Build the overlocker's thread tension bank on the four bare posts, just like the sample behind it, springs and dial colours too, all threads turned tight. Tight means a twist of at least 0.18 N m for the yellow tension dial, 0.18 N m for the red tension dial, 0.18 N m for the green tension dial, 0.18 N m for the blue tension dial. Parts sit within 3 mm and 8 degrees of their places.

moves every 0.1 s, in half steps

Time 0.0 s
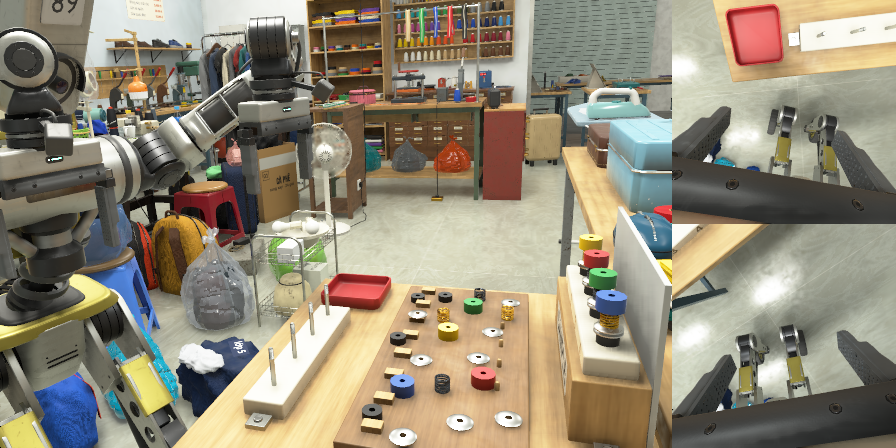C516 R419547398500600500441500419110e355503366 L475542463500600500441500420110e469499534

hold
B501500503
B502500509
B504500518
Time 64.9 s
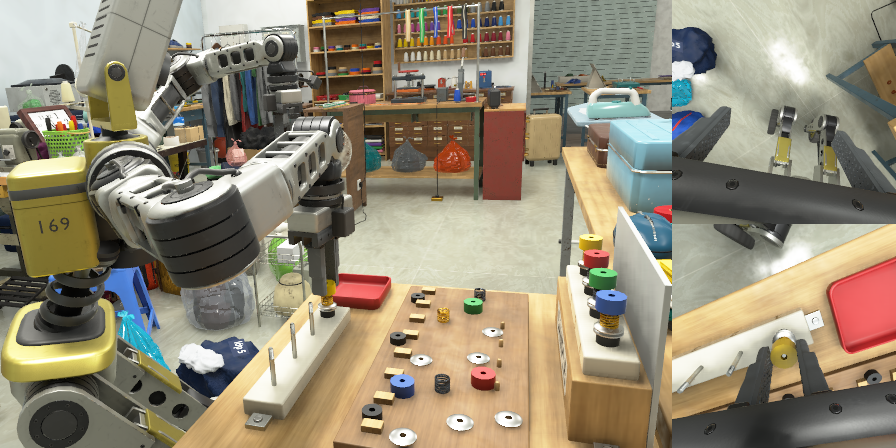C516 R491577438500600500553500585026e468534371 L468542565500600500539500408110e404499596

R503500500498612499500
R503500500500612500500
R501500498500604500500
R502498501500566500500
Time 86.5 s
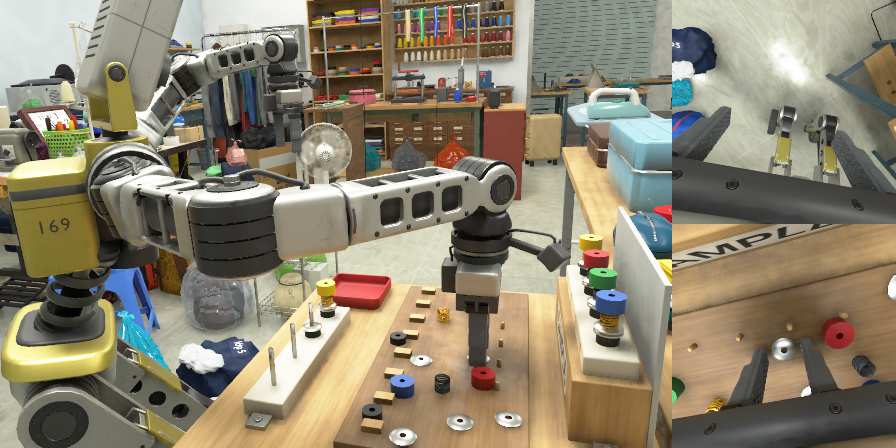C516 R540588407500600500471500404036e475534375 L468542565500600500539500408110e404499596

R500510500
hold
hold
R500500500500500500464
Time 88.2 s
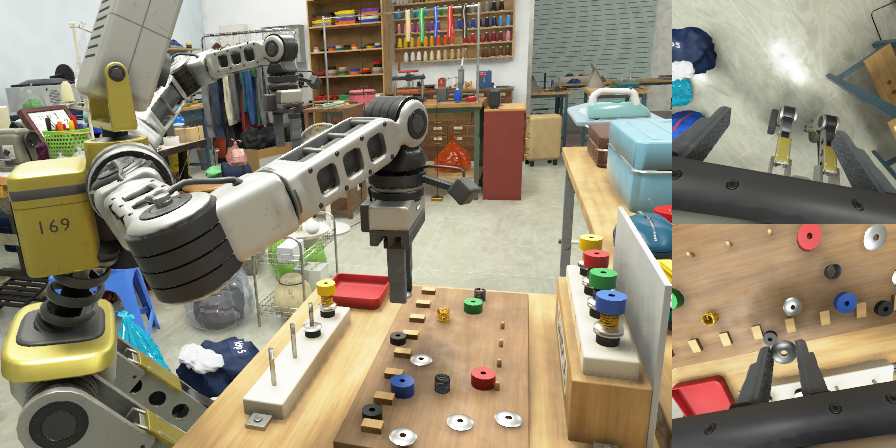C516 R514570415501600500471500404025e463536367 L468542565500600500539500408110e404499596

R391502533
R398504531
R410506526
R436510520
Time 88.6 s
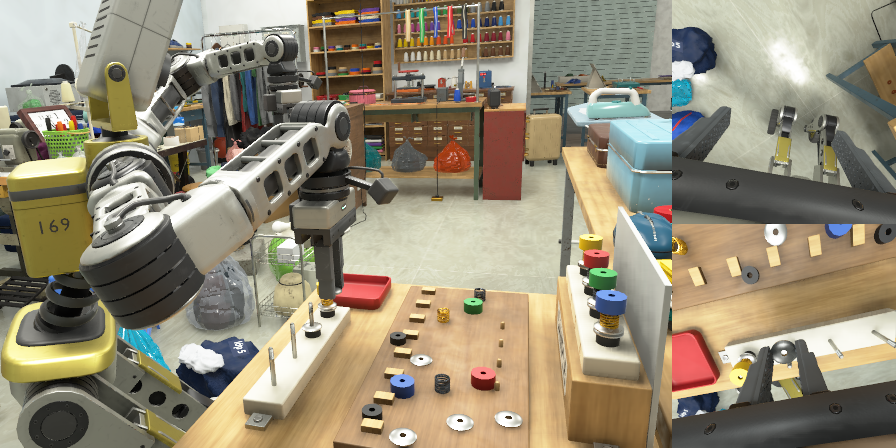C516 R494571420501600499471500404025e455539364 L468542565500600500539500408110e404499596

R460514513
R481514507
R493510502
R499506502
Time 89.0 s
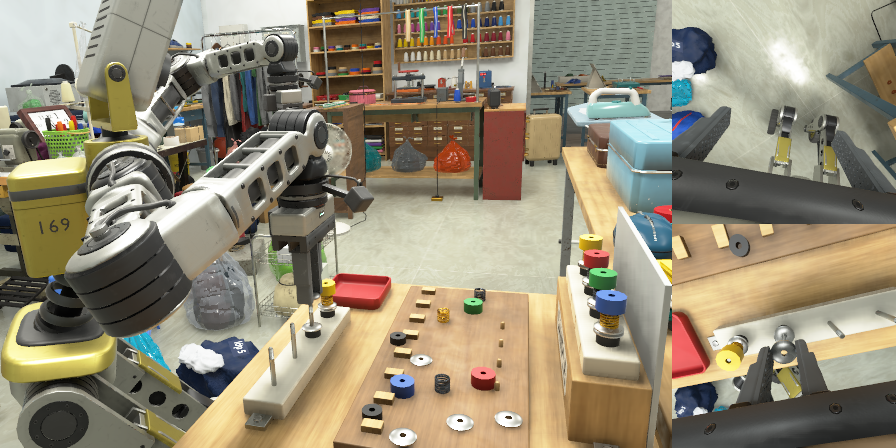C516 R487573423500600500470500404025e453540363 L468542565500600500539500408110e404499596

hold
hold
hold
R500506500
R500510500
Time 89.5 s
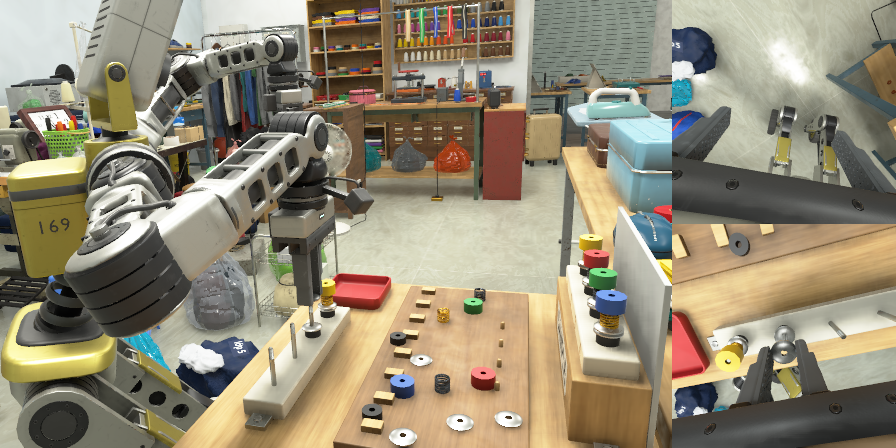C516 R487574423500600500471500404025e453540363 L468542565500600500539500408110e404499596

R498512499e496510499
R500514500
R500514500
R500514500
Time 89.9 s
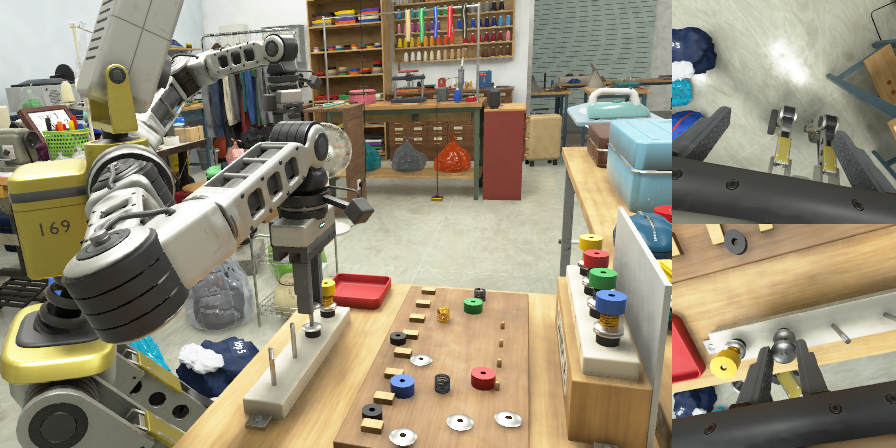C516 R487577423500600500470500404025e452542363 L468542565500600500539500408110e404500596

R500512500
R500508500
R500504500
hold
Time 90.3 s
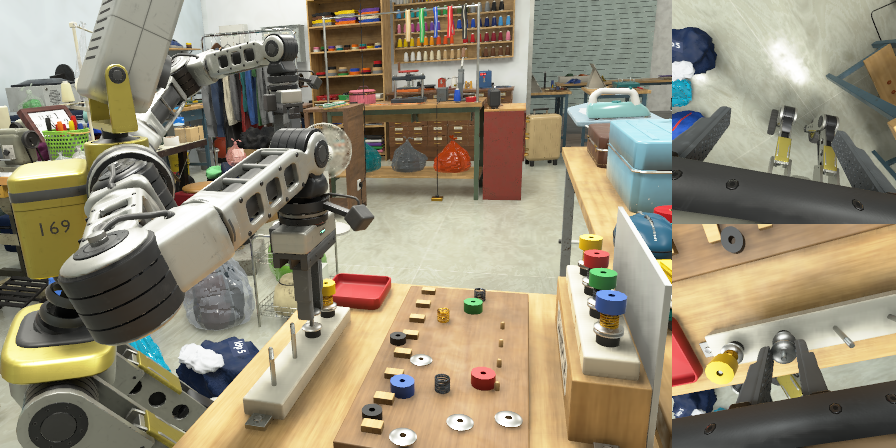C516 R487579423500600500471500404025e451542362 L468542565500600500539500408110e404500596

hold
R500512500
R500522500
R500520500
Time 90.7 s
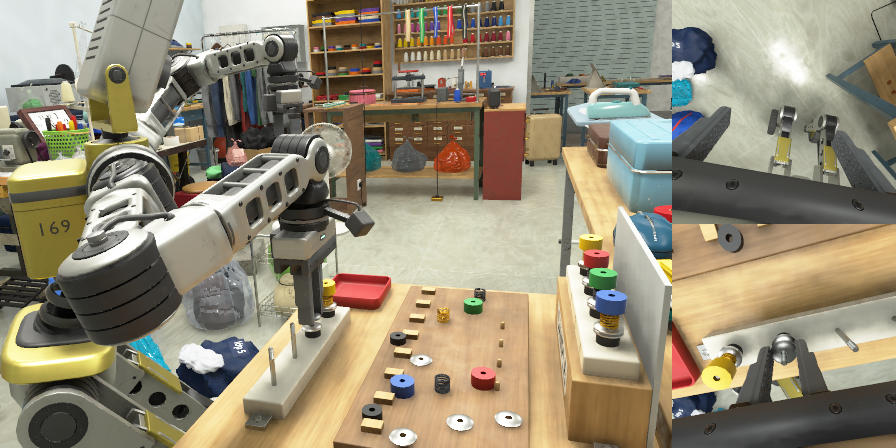C516 R487581423500600500471500404025e451542362 L468542565500600500539500408110e404500596

R500512500500500500511
R500506500
hold
hold
R500498500
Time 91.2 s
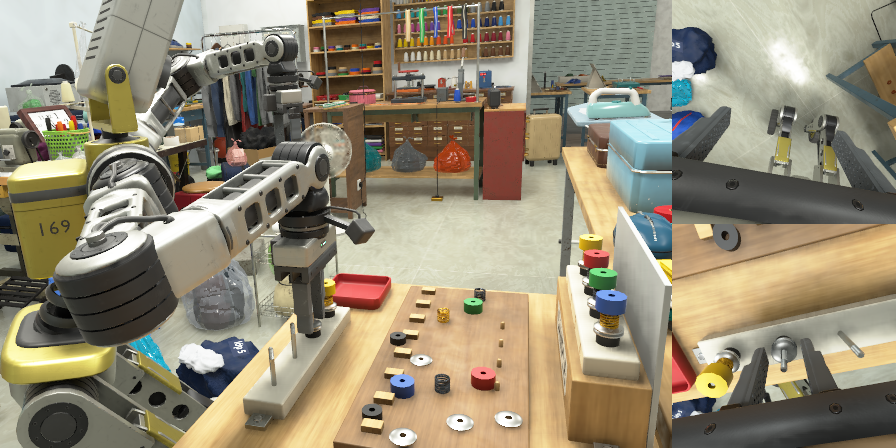C516 R487583423500600500471500404036e450542362 L468542565500600500539500408110e404500596

R500482500
R504464501
R519444508
R537438515500500500491
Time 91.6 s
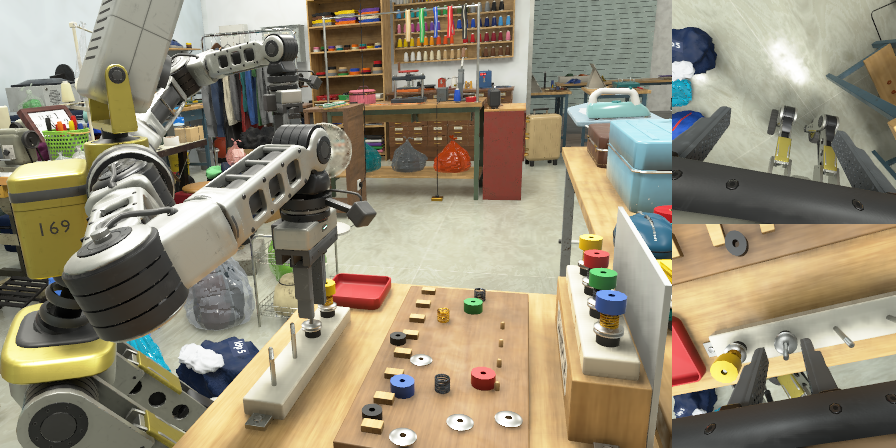C516 R488576423500600500470500404036e454541363 L468542565500600500539500408110e404500596

R562456529
R583480538e570462538
R593496542e570458544
R596500542
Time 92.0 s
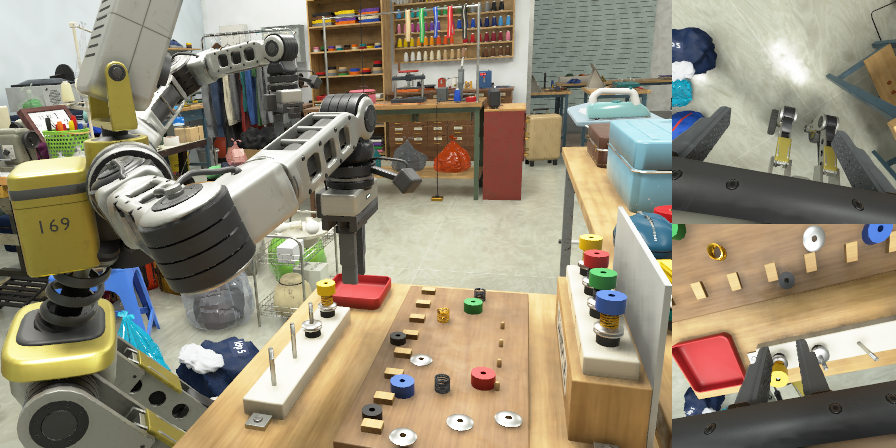C516 R502569430499600500471500404027e469533371 L468542565500600500539500408110e404499596

R596502542
R596504542
R594504543
R594506543e552480562
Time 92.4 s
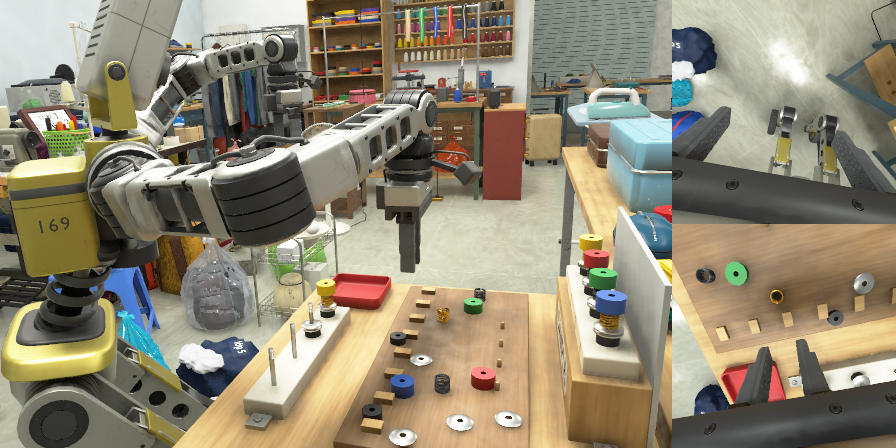C516 R525570440499600500470500404027e483528383 L468542565500600500539500408110e404499596

R596512542e550482568
R593518539e547490571
R584530537e541500569
R572538529
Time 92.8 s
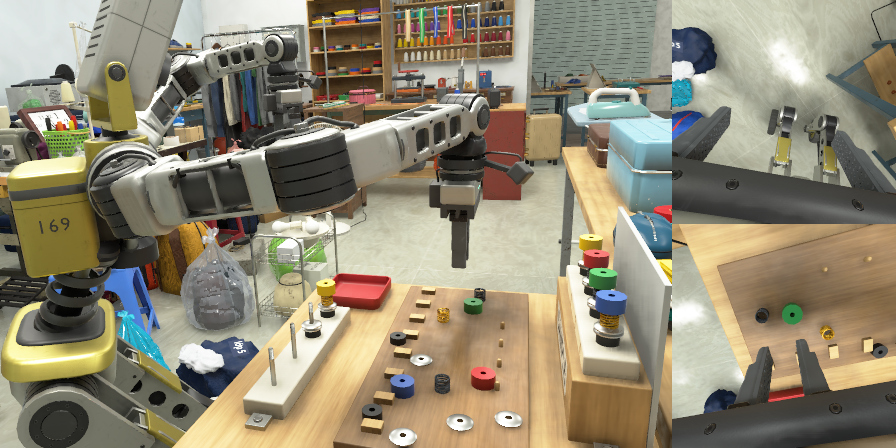C516 R544574449499600500470500404027e493525399 L468542565500600500539500408110e404499596

R545540517
R522534508
R507524501
R503514500
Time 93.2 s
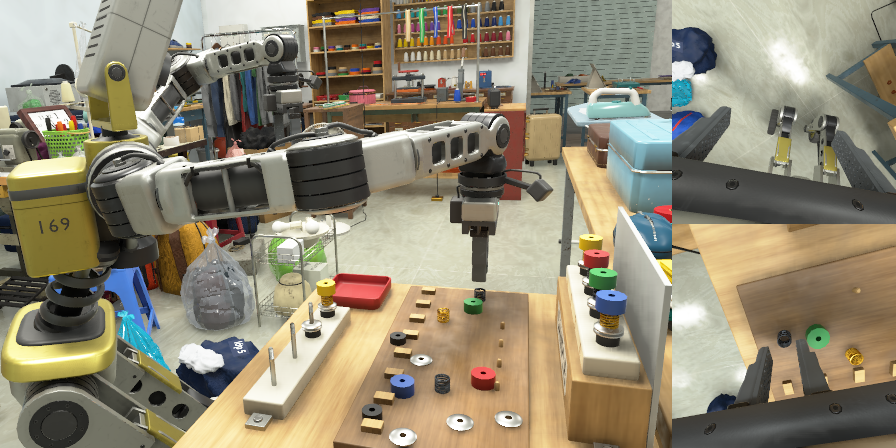C516 R551580452500600500471500404027e496528405 L468542565500600500539500408110e404499596

hold
hold
hold
R500516497
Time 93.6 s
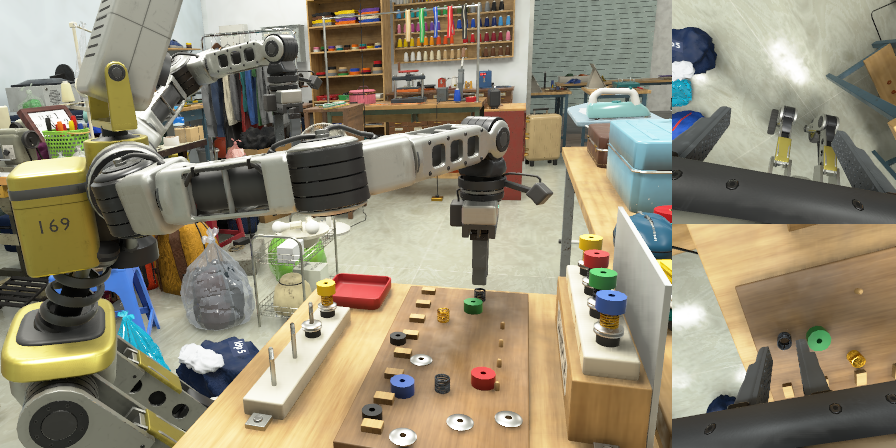C516 R551581452500600500471500404027e496528404 L468542565500600500539500408110e404499596

R500532497
R500534497
R500528500
R499518502
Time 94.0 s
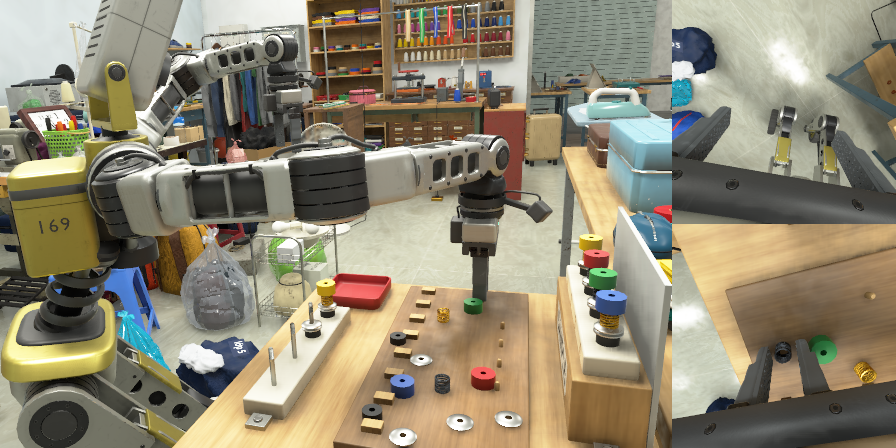C516 R551588451500600500471500404027e496531404 L468542565500600500539500408110e404499596

R499510502
hold
hold
R500500500500500500473
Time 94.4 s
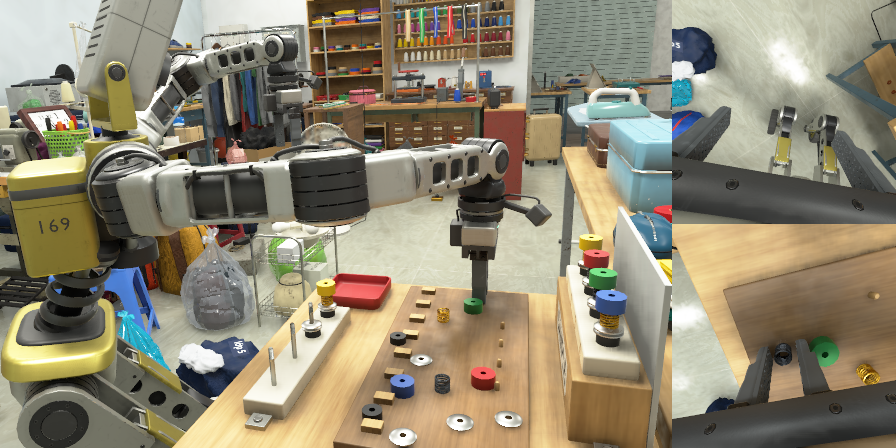C516 R551589451500600500471500404027e497531404 L468542565500600500539500408110e404499596

hold
hold
hold
R500496500
R500480500
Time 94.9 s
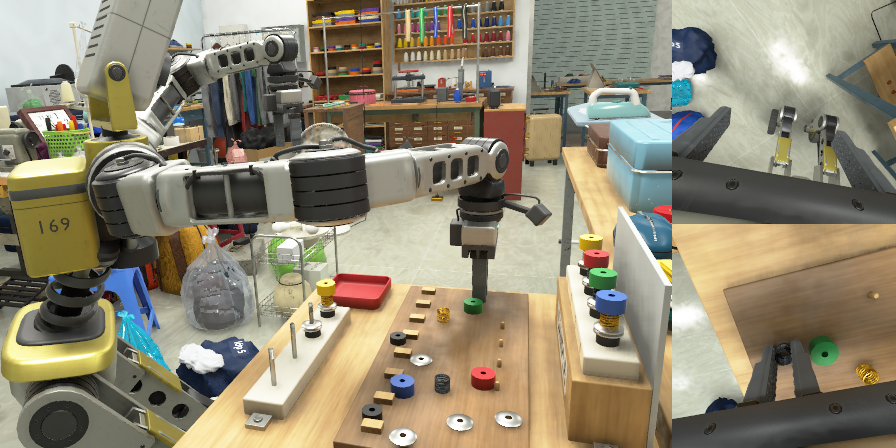C516 R551588451500600500471500404016e497531404 L468542565500600500539500408110e404499596

R498460499
R488436495
R473420488
R447430476
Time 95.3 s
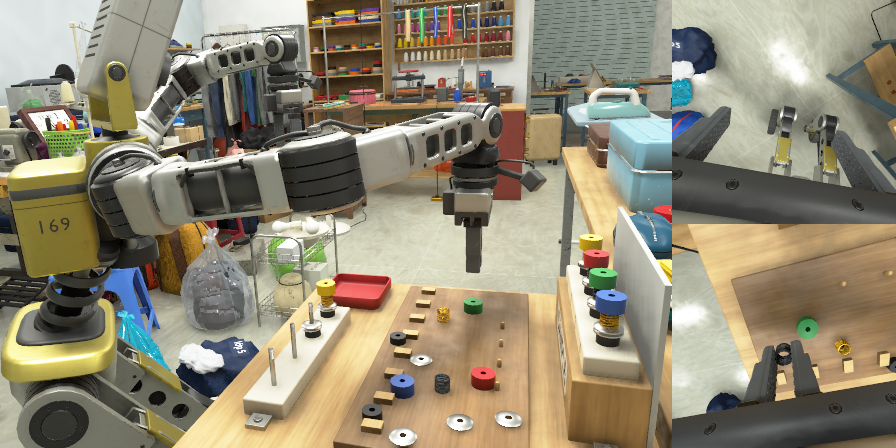C516 R547574449500600500471500404016e495527401 L468542565500600500539500408110e404499596

R422452465
R410476458e451498425
R406492457e447506426
R403500457e443516428
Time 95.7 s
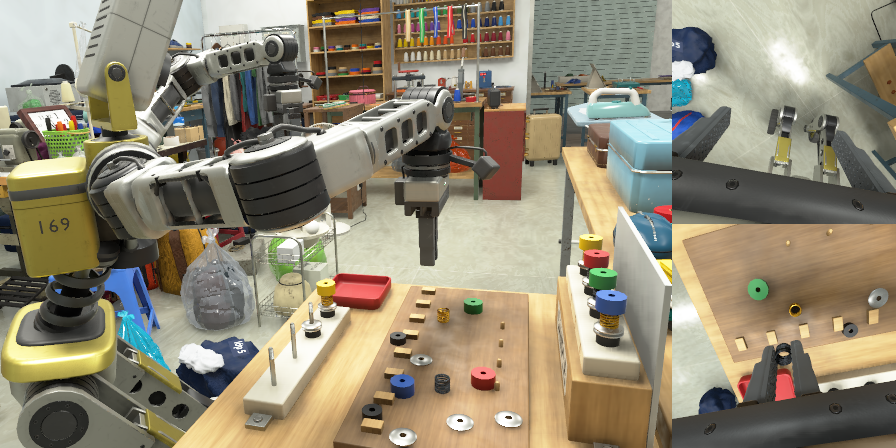C516 R530569442501600500471500404016e485526386 L468542565500600500539500408110e404499596

R403502457
R403502457
R403502457
R403502457
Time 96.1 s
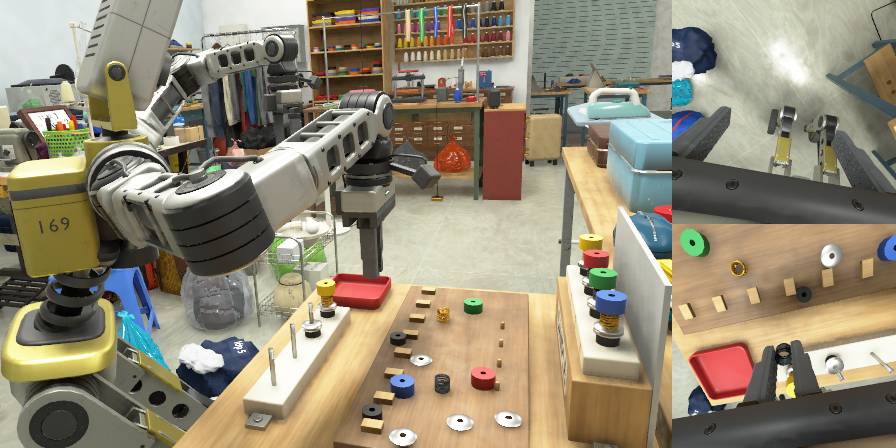C516 R506569431501600500471500404016e472532373 L468542565500600500539500408110e404499596

R406502457
R416504463
R429506469
R451510477
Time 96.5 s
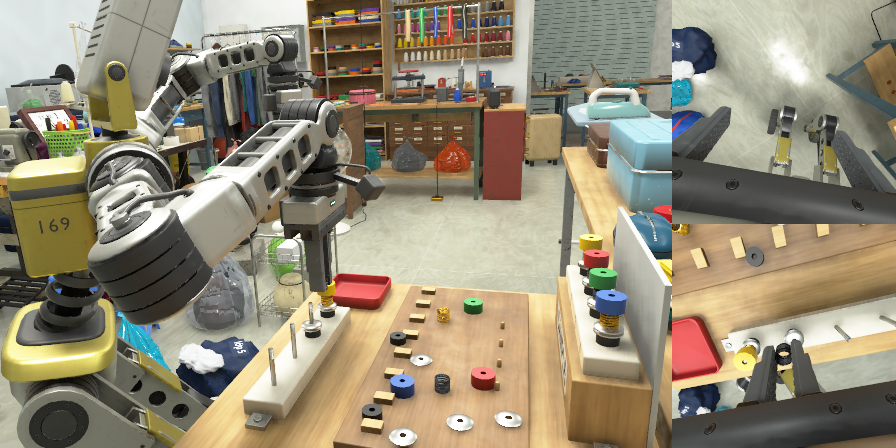C516 R489570424501600500471500404016e457538365 L468542565500600500539500408110e404499596

R472514487
R487512494
R496510499
hold
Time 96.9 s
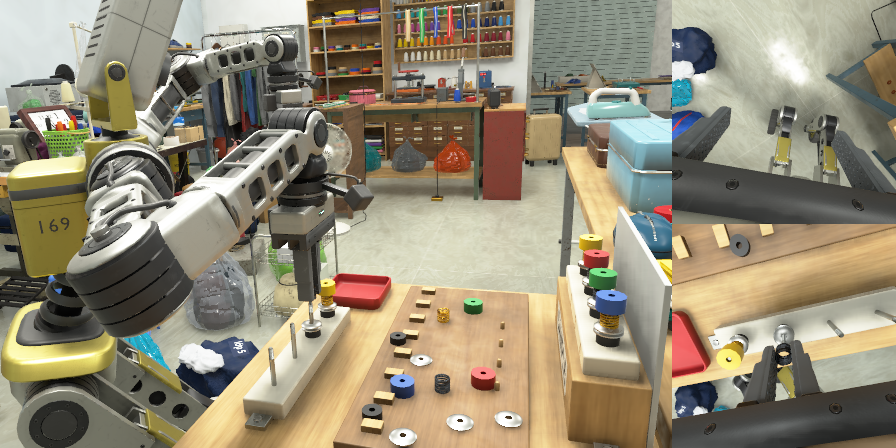C516 R487573423500600500471500404016e453540363 L468542565500600500539500408110e404499596

hold
hold
R500504500
R500510500
R500514500
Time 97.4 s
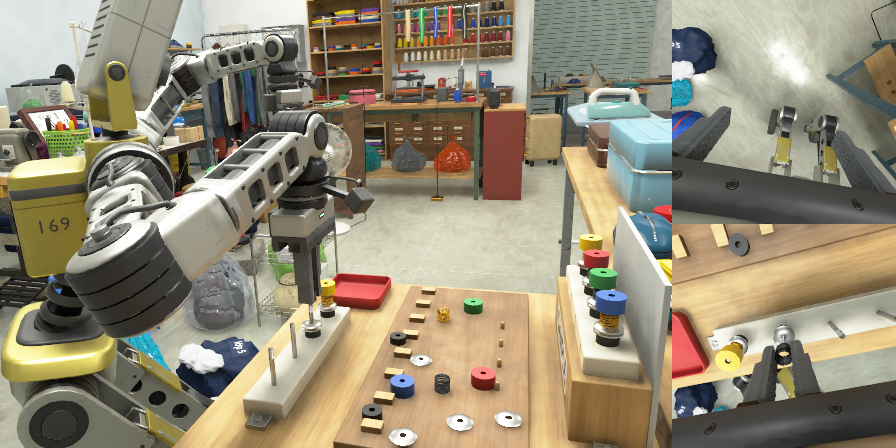C516 R487574423500600500471500404016e453541363 L468542565500600500539500408110e404499596

R500514500
R500514500
R500514500
R500510500e497510500
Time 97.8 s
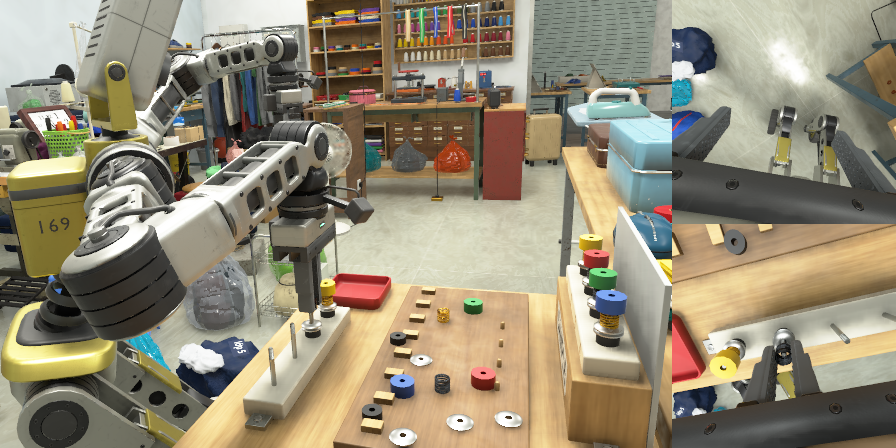C516 R487577423500600500471500404016e452541362 L468542565500600500539500408110e404499596

R500508500
hold
R500502500
hold
hold
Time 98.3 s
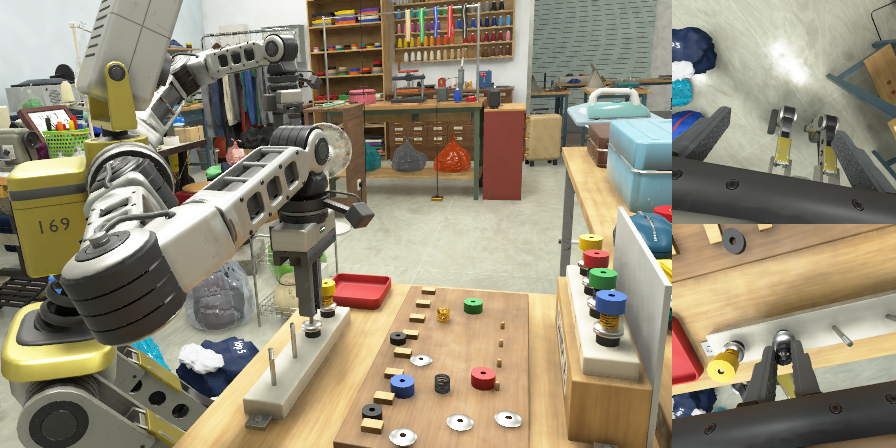C516 R487578423500600500471500404016e452542363 L468542565500600500539500408110e404499596

R500510500
R500518500
R500516500
R500510500500500500510
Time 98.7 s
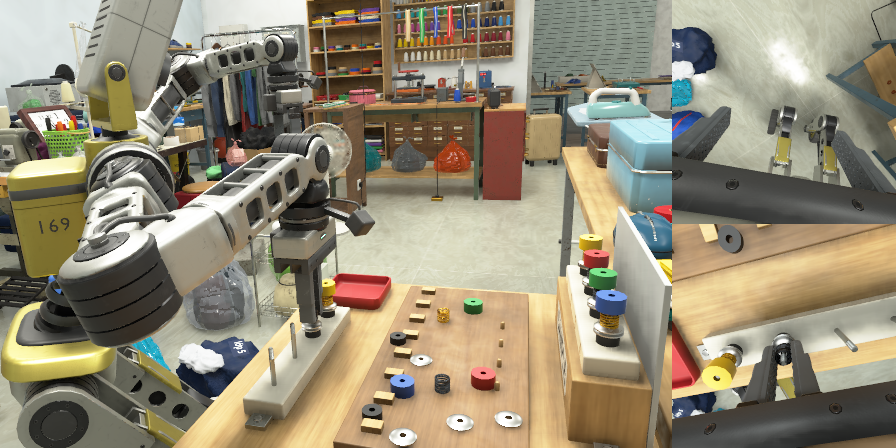C516 R487581423500600500471500404016e451542362 L468542565500600500539500408110e404499596

hold
hold
hold
R500496500
R500482500
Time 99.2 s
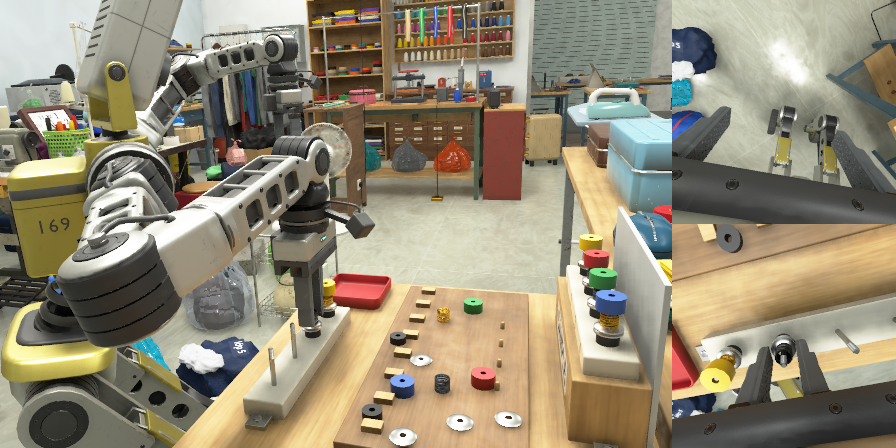C516 R487581423500600500471500404026e451542362 L468542565500600500539500408110e404499596

R504466498
R520452488
R543448474500500500511
R568464460
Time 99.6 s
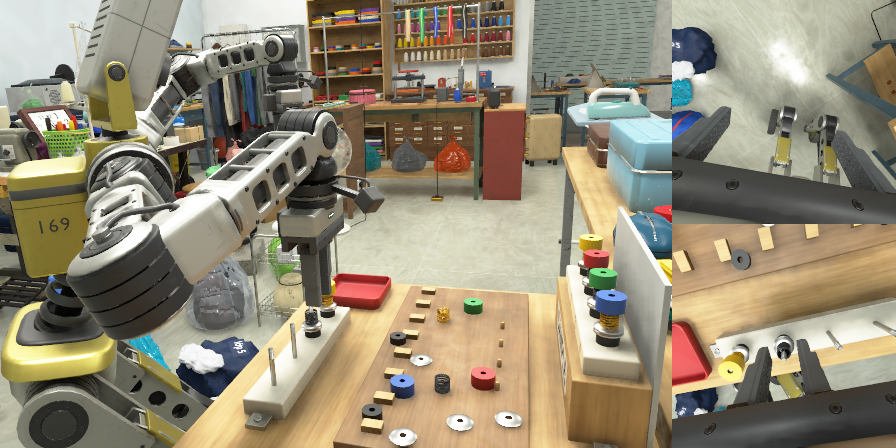C516 R491572420500600500470500404037e454541363 L468542565500600500539500408110e404499596

R583486452
R588498449
R588502449
R589504447
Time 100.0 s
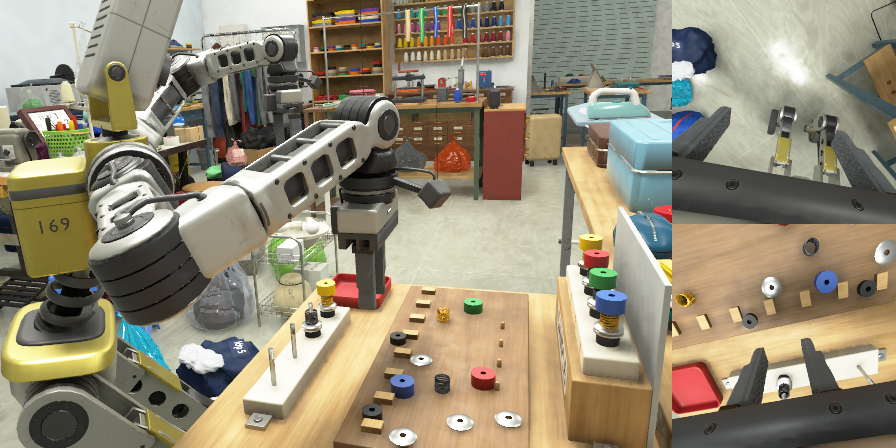C516 R507570410500600500471500404037e458538365 L468542565500600500539500408110e404499596

R589506447
R589512447
R587518450
R577532455
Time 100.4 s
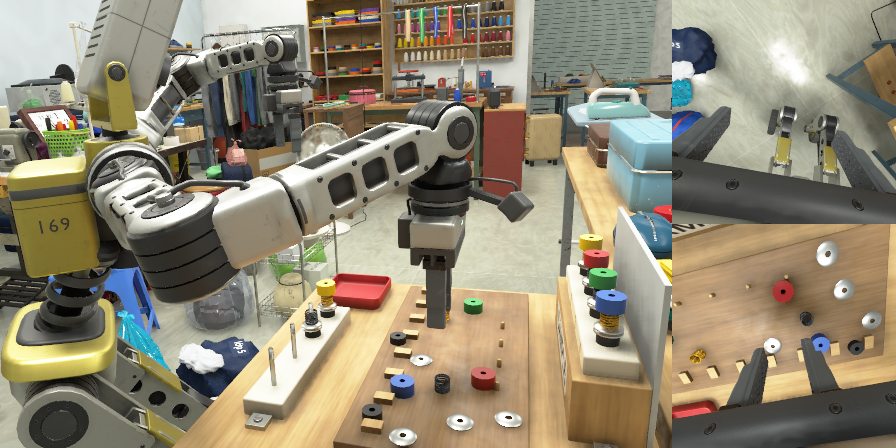C516 R529572398499600500471500404037e466535369 L468542565500600500539500408110e404499596

R564542462
R541542477
R519536490
R505524497
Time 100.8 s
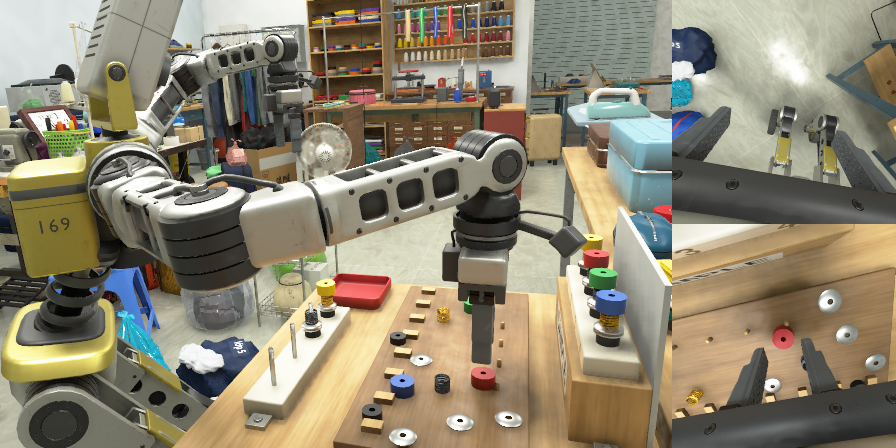C516 R538580393500600500471500404037e470535371 L468542565500600500539500408110e404499596

R501514498
hold
hold
hold
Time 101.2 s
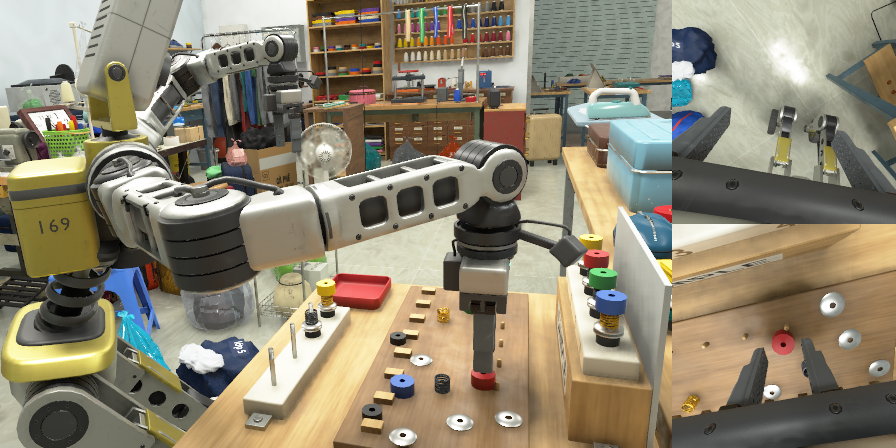C516 R538582392500600500471500404037e470535371 L468542565500600500539500408110e404499596

R499516502
R499530502
R499534502
R500528500
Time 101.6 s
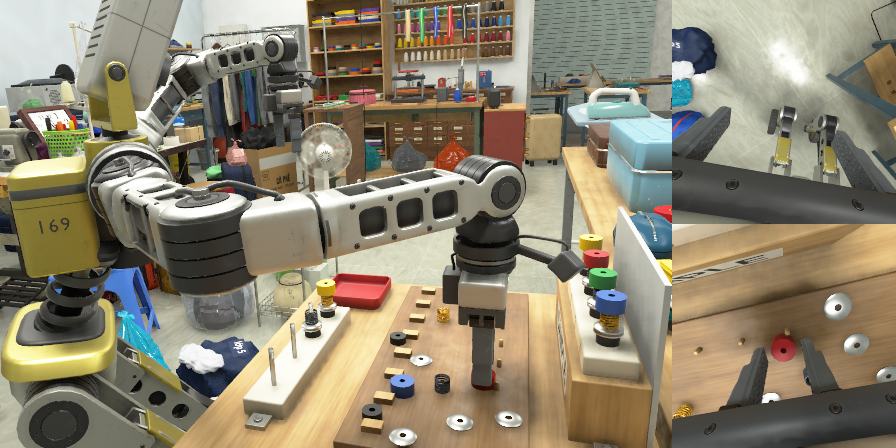C516 R538587393500600500471500404037e469536371 L468542565500600500539500408110e404499596

R500518500
R500510500500502500463
hold
hold
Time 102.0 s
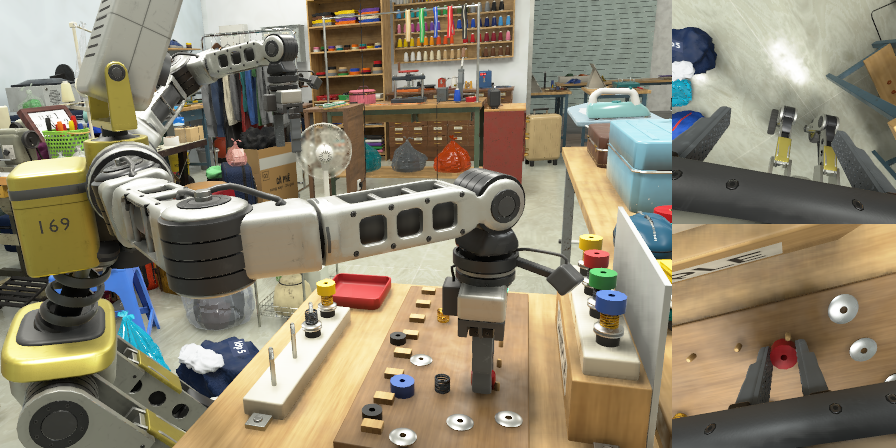C516 R538589393500600500470500405025e469537371 L468542565500600500539500408110e404499596

hold
R500496500
R500480500
R499460502500498500500
